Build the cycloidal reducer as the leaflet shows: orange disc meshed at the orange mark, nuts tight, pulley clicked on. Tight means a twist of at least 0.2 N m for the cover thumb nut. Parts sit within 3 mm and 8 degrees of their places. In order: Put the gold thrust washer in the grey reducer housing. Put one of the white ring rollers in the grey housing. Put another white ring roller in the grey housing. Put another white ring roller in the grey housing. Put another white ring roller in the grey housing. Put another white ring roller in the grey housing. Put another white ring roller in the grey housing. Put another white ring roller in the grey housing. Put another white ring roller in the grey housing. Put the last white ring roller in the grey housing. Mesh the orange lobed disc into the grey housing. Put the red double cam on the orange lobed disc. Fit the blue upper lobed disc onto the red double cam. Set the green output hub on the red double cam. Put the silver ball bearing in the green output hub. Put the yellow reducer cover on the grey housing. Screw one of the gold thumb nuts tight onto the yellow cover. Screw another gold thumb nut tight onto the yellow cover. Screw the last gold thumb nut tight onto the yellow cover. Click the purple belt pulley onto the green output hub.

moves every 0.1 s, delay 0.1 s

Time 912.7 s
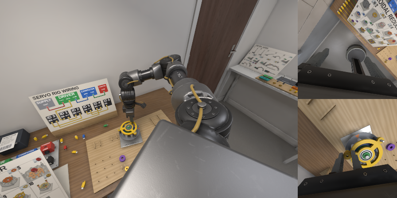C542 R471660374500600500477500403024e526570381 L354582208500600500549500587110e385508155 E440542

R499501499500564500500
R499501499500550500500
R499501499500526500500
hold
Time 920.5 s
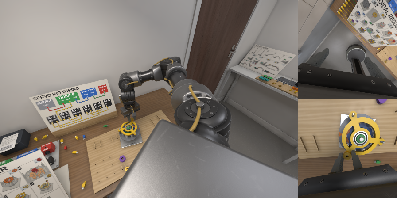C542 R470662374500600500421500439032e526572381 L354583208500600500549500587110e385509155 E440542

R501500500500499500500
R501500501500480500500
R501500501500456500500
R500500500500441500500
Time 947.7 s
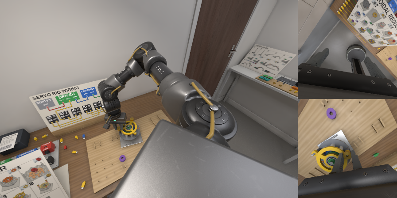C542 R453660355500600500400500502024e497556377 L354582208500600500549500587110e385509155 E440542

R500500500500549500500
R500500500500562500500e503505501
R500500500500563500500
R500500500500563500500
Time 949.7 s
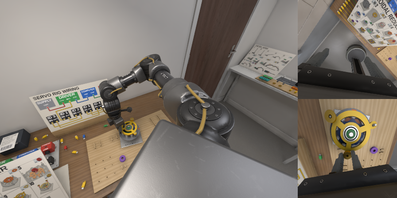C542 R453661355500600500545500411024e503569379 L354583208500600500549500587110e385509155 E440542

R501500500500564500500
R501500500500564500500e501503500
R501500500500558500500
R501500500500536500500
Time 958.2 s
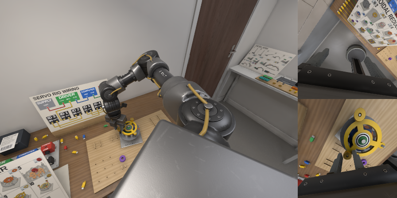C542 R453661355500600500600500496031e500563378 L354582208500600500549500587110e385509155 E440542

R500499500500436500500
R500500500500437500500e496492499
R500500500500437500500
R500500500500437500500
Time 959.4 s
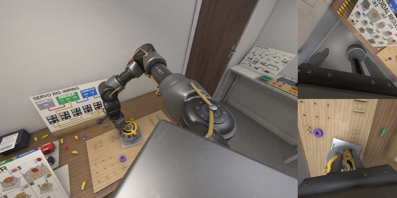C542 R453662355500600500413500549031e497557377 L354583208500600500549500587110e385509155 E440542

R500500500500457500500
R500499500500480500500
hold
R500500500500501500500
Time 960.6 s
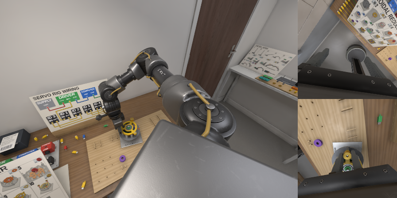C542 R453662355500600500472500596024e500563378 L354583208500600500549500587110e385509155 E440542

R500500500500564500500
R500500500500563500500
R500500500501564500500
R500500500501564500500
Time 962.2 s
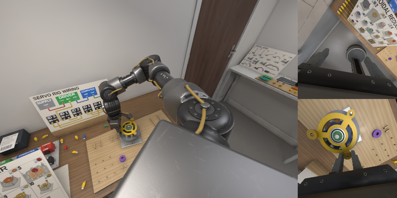C542 R453662355500600500486500401024e503569378 L354583208500600500549500587110e385509155 E440542

R501500500500544500500e498496500
R500500500500521500500
hold
hold
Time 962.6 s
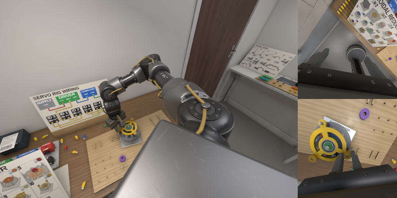C542 R453662355500600500440500420024e503568378 L354582208500600500549500587110e385509155 E440542

R500500500500500500514
R500500500500500500507
hold
hold
R501500500500498500500
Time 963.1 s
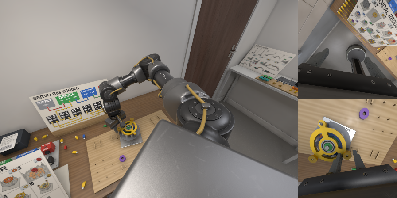C542 R453662355500600500440500420031e503568378 L354582208500600500549500587110e385509155 E440542

R501500500500480500500
R500500500500456500500
R500500500500441500500
R500499500500437500500
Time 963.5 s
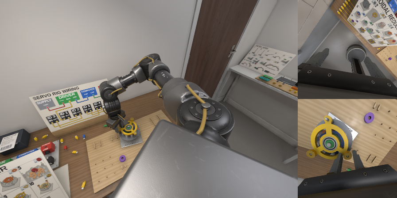C542 R453662355500600500475500403031e503567378 L354582208500600500549500587110e385509155 E440542

R500499500500436500500e497492500
R500500500500436500500
R500500500500436500500
R500500499500436500500e495493499
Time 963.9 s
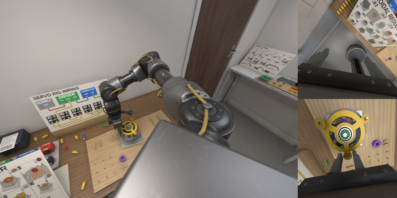C542 R453662355500600500560500420031e502565378 L354582208500600500549500587110e385509155 E440542

R500500500500437500500
R499499500500437500500
R500500500500437500500
R500500500500437500500e495492499
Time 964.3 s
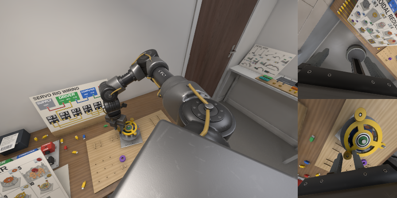C542 R453662355500600500600500508031e500563378 L354583208500600500549500587110e385509155 E440542

R500500500500437500500
R500499500500437500500
R501499500500437500500e496492499
R501500500500437500500
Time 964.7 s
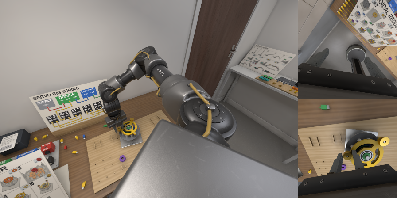C542 R453662355500600500566500575031e498559378 L354583208500600500549500587110e385509155 E440542

R500500500500437500500
R500500499499437500500
R500500500499437500500e501499500 Le500500499
R500500500500437500500
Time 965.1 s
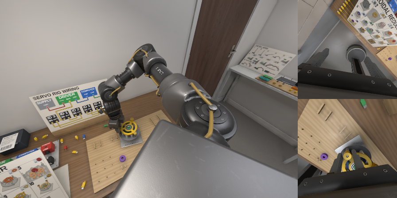C542 R453662355501600500484500599031e497557377 L354582208500600500549500587110e385509155 E440542

R500500500500436501500
R500500500500436500500e502501501 Le500500500
R500499500500436500500
R501500500500438500482
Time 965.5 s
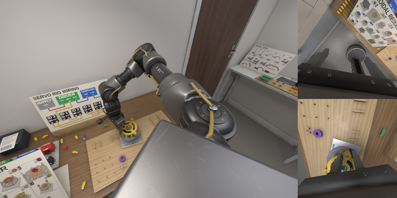C542 R453662355500600500413500549031e497557377 L354583208500600500549500587110e385509155 E440542

R500500500500457500500
R500500500500481500500
hold
R500500500500501500500
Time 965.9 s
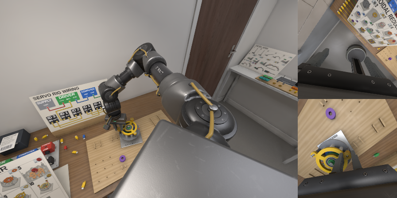C542 R453662355500600500400500501023e497557377 L354583208500600500549500587110e385509155 E440542

R500500500500520500500
R500500500500544500500
R500500500500559500500
R500500500500563500500e503505501
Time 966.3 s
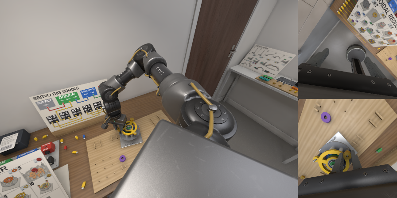C542 R453662355500600500408500539023e498559378 L354583208500600500549500587110e385509155 E440542

R500500500500563500500
R500500500500563500500
R500500500500563500500
R500500500500564500500
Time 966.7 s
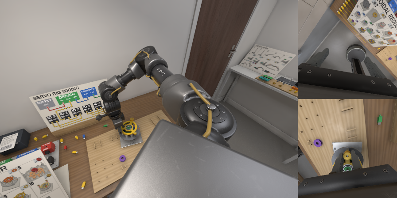C542 R453662355500600500472500596023e500561378 L354582208500600500549500587110e385509155 E440542

R500500500500564500500e504505501
R500500500500563500500
R500500500500563500500
R500500500500563500500
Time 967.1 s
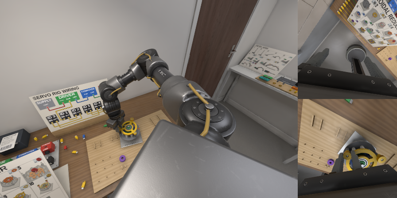C542 R453662355500600500557500582023e501564378 L354582208500600500549500587110e385509155 E440542

R500500500500563500500e502505500
R500500500500563500500
R500500500500563500500
R500500500500563500500
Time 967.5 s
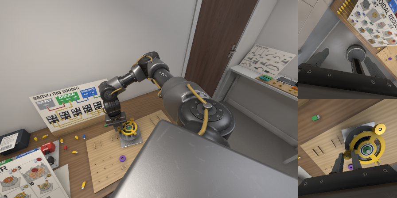C542 R453662355500600500600500507023e502567378 L354583208500600500549500587110e385509155 E440542

R500500500500553500500e501502500
R500500500500541500500
R500500500500535500500
R500500500500533500500
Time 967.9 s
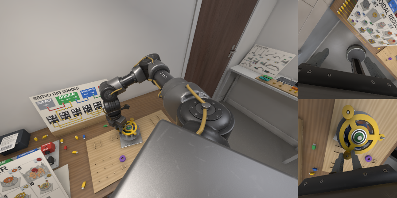C542 R453662355500600500581500441023e503568378 L354583208500600500549500587110e385509155 E440542

R500500500500532500500
R500500500500532500500
R500500500500532500500
R500500500500533500500
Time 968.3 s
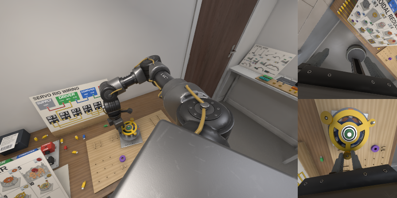C542 R453662355500600500547500412023e504570378 L354583208500600500549500587110e385509155 E440542

R500500500500533500500e497494500
R500500500500532500500
R500500500500499500500e500500500
Re502504500
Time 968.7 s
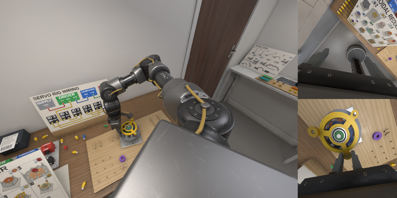C542 R453662355500600500513500401024e503569378 L354583208500600500549500587110e385509155 E440542

hold
hold
hold
R500500500500500500514
R500500500500500500506
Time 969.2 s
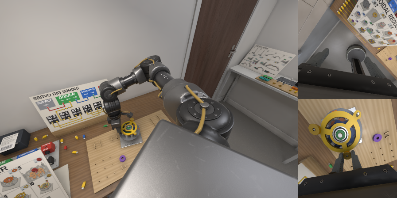C542 R453662355500600500522500402023e503570378 L354583208500600500549500587110e385509155 E440542

hold
hold
hold
hold
R500491500e499491501
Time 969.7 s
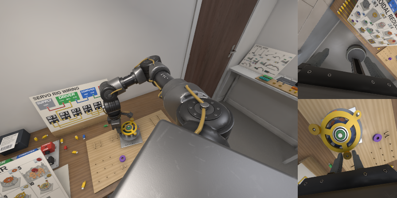C542 R453662355500600500522500402029e503570378 L354583208500600500549500587110e385509155 E440542

R502483500500498500500e500483502
R512478503500491500504e511478505
R525480505500482500500e524480507
R542489509500471500500e539487508
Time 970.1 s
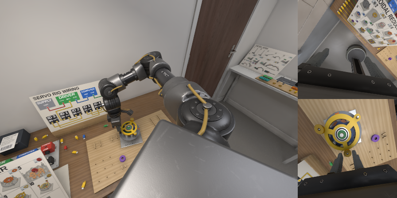C542 R456656356500600500530500405033e508562380 L354583208500600500549500587110e385509155 E440542

R555498512500462500500e554492508
R561504514500457500500
R562507514500456500503
R560511514500456499500
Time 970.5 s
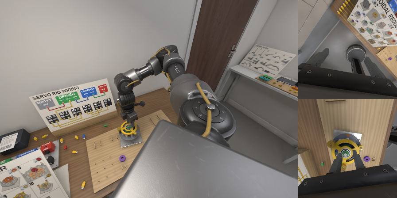C542 R477654361499600500574501433036e531560382 L354582208500600500549500587110e385508155 E440542

R559516513500458499500
R558520513500458500500
R558522513500458500500
R558522513501458500500
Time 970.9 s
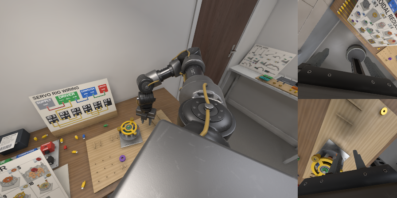C542 R504662367500600499600500493036e555562379 L354582208500600500549500587110e385509155 E440542

R557522513501458500500
R557522513500458500500
R557522513500458500500
R553520512500461500500
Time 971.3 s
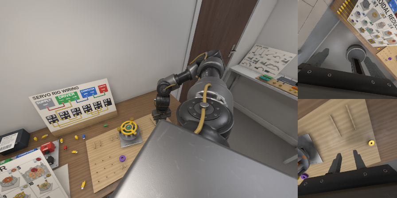C542 R527671373500600500587500550036e573561371 L354582208500600500549500587110e385509155 E440542

R548518511500465500504
R536513508500474500500
R522508505501484500500
R510503502501492500500
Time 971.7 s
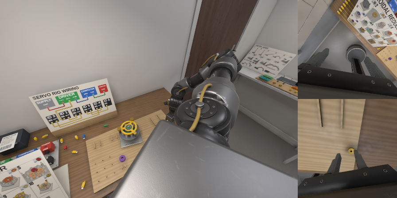C542 R541677376500600500564500577040e579559367 L354582208500600500549500587110e385509155 E440542

R503501501500497500500
hold
R499500500500500500503
hold
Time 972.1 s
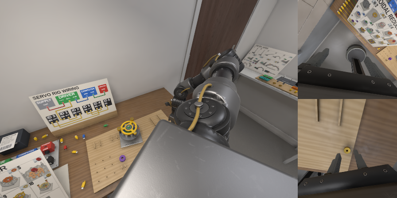C542 R543677377500600500560500580040e580559367 L354582208500600500549500587110e385509155 E440542

R500500499500500500496
hold
hold
hold
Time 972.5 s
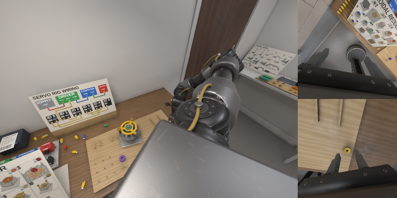C542 R543677377500600500560500580037e580559367 L354582208500600500549500587110e385509155 E440542

R500504500
R500510501
R500516501
R500518500
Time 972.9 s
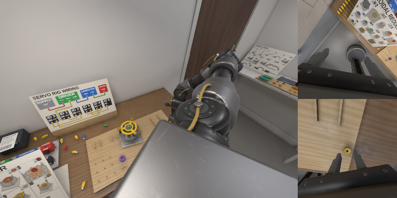C542 R543680377500600500560500580037e577560369 L354582208500600500549500587110e385509155 E440542

R500516500e486504508
R500511499500500501481
R500506500
R500502499500500500500
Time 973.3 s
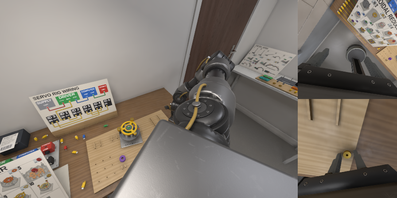C542 R543687377500600500560500580037e573563371 L354583208500600500549500587110e385509155 E440542

hold
hold
hold
R500498500500500500493
R499491500500499500504
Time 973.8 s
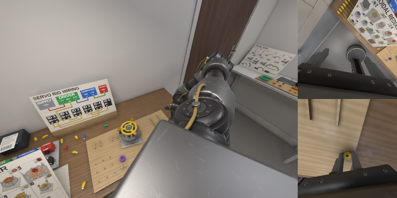C542 R543687377500600500560500580023e573562371 L354583208500600500549500587110e385509155 E440542

R496483498500496500500
R484478493500484500500
R472475488500471500500
R461476484500461500500
